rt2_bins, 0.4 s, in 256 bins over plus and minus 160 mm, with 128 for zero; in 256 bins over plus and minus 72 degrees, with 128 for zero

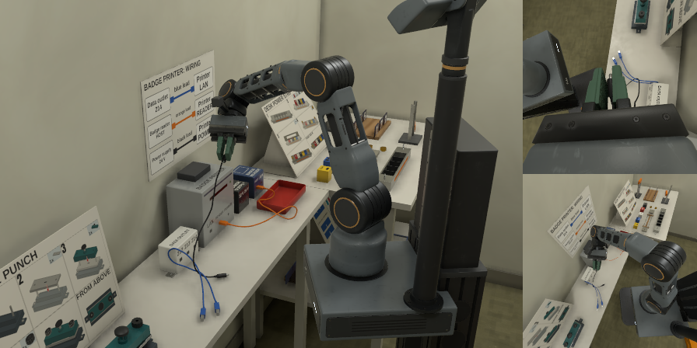R 384 -182 372, 19 79 -58, 97 -23 0, 11. Base. Camera 390 1293 978, -6 -91 -41, -100 7 0

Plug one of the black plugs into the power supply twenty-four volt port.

0 118 60 154 134 125 72 255 128 128 128
